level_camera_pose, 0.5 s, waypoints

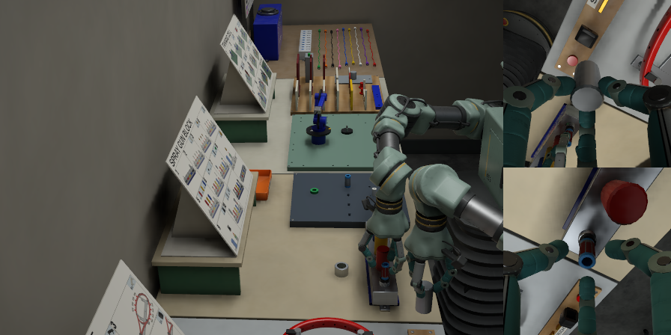R 273 944 1317, -1 100 0, 100 1 -9, 42, tips 0 -29 147, 25 14 147, -25 14 147. L 316 865 1116, 0 100 0, -58 0 -82, 26, tips 0 21 146, 18 -11 146, -18 -10 146. Base. Camera 1037, -2 46 89, 100 5 0
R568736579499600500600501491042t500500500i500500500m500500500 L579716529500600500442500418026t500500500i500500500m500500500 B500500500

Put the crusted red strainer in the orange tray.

R569739579499600500600501491040t500502500i498499500m502499500 L579716529500600500442500418012t500485493i479510489m520512488
